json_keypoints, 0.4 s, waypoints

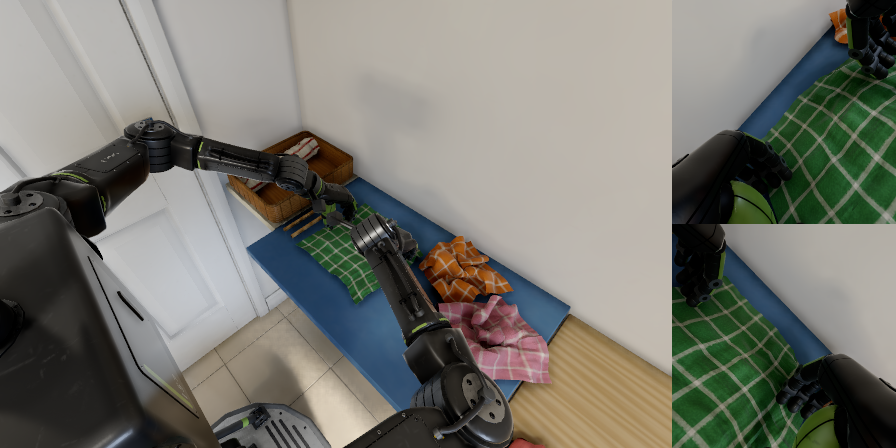R 554 36 34, 0 0 -100, 98 22 0, 43, tips 15 18 124, 21 75 125, 4 75 125, -13 76 122, -27 77 110. L 563 215 29, 0 0 -100, -97 26 0, 42, tips 15 -18 125, 21 -75 126, 4 -76 126, -13 -76 122, -28 -78 109. Base. Camera 162 -265 669, 44 54 -72, 75 -66 -4
{"right": {"points": [554.7, 35.6, 153.9, 523.7, 28.8, 34.0, 584.7, 42.5, 33.8], "thumb": [15.1, 17.6, 124.1], "index": [21.1, 75.2, 125.0], "middle": [3.9, 75.1, 125.1], "ring": [-12.7, 75.7, 121.7], "little": [-27.3, 77.5, 109.6]}, "left": {"points": [562.5, 214.7, 148.5, 532.7, 222.8, 28.5, 592.8, 206.8, 28.6], "thumb": [15.2, -18.1, 124.6], "index": [20.8, -75.1, 125.6], "middle": [4.2, -75.6, 125.6], "ring": [-12.6, -76.3, 122.0], "little": [-27.6, -78.0, 109.3]}, "base": [0.0, 0.0, 0.000]}

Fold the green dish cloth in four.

{"right": {"points": [553.6, 33.2, 143.0, 522.2, 30.2, 23.1, 584.2, 37.3, 23.0], "thumb": [15.3, 17.1, 124.0], "ring": [-12.6, 75.8, 121.7], "little": [-27.2, 77.7, 109.6]}, "left": {"points": [565.8, 215.2, 141.3, 535.7, 222.4, 21.3, 596.1, 207.6, 21.3], "thumb": [15.3, -18.1, 124.6], "index": [20.8, -75.0, 125.6], "middle": [4.1, -75.5, 125.6], "ring": [-12.6, -76.1, 122.0], "little": [-27.4, -78.0, 109.5]}}
